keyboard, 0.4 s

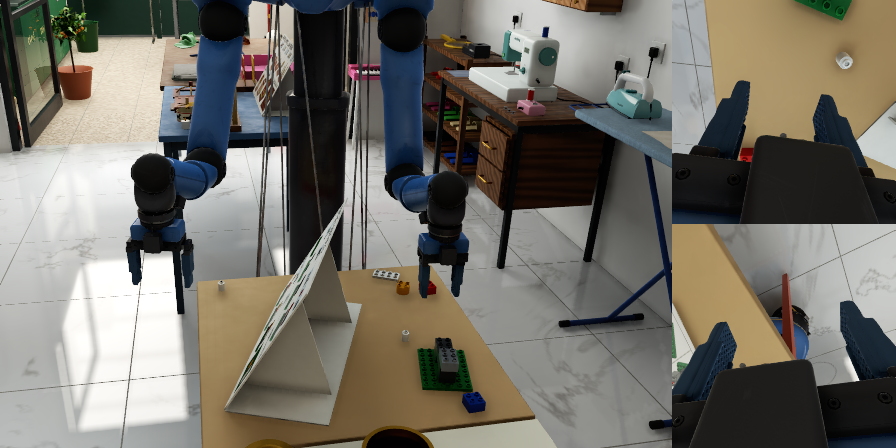R -330 673 1201, 0 100 0, -100 0 7, 94. L 236 718 1257, 0 100 -4, -99 0 -13, 58. Base. Camera 825, 1 41 91, 100 -2 0

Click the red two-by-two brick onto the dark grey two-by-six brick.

L> d1 f1 w103 k2 q6
